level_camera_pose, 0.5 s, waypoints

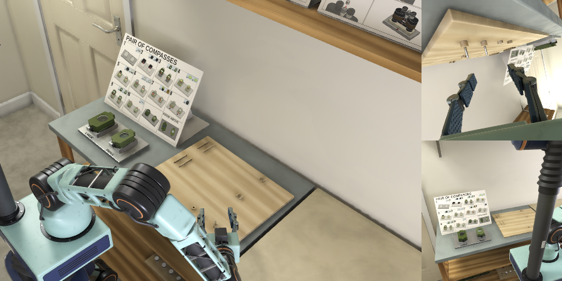R 40 1061 894, -6 25 97, -100 1 -7, 72. Base. Camera 1147, 1 65 76, 100 -2 0
R510765474494525597400501493072 B500500500

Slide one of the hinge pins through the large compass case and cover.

R510773474494524597400500493032
